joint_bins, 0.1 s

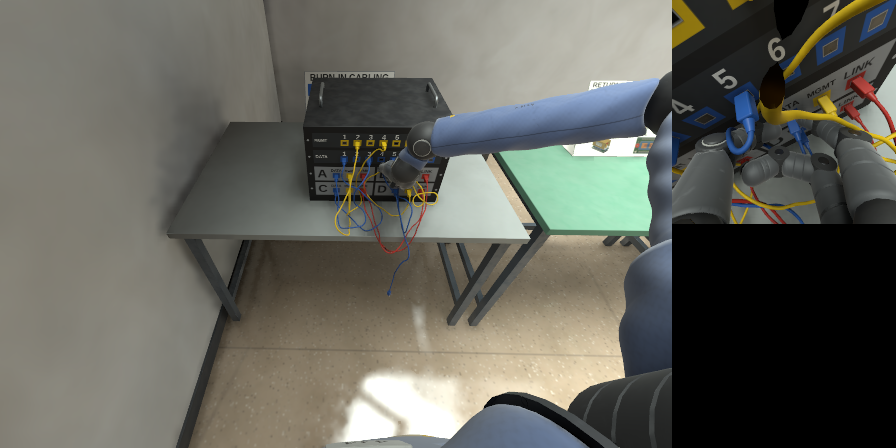R joints 97 54 -120 108 -46 -48 -89, 890 -426 937, 70 -26 -67, -61 -71 -35, 0, tips 0 -14 170, 15 24 180, -15 -25 119. Torso joints 754. Base. Head -14 46. Camera 134 -27 1570, 67 -16 -73, -24 -97 0

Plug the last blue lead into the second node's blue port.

128 128 128 128 128 128 128 0 128 128 128 128 127 126 128 128 128 128 128 128 128 128 128
